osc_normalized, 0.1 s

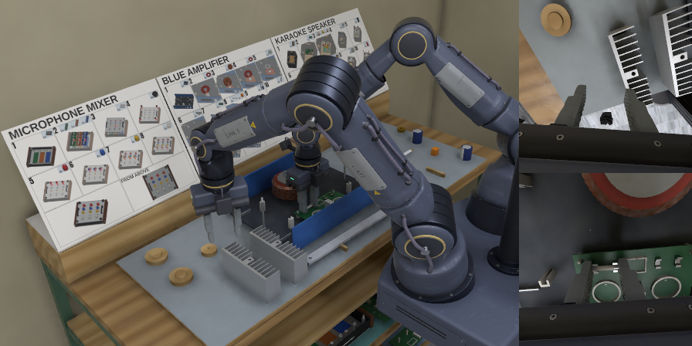R 473 71 894, 0 -1 -100, -1 -100 1, 31. L 411 392 1012, 0 0 -100, -44 -90 0, 46. Base. Camera -377 949 1730, 65 -55 -51, -67 -74 -6

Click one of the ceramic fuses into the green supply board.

[0.000, 0.000, 0.003, 0.000, 0.000, 0.000, 0.17, 0.000, 0.000, 0.000, 0.000, 0.000, 0.000, 0.16, 0.000, 0.000, 0.000]
